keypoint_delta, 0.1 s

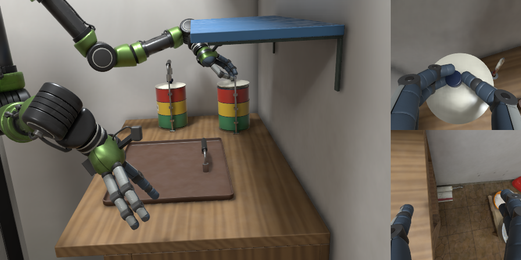R -111 347 631, 57 79 -20, -6 -21 -98, 126, tips 0 -75 146, 12 74 147, -12 74 147. L 124 260 1417, 77 64 -6, -29 26 -92, 14, tips 0 16 145, 12 -10 144, -12 -19 147. Base. Camera 467, -2 31 95, 100 5 0

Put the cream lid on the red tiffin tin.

R500500500i500500500m500500500 L500510500504496512496503487t500492498i500500500m500512496 B500500500
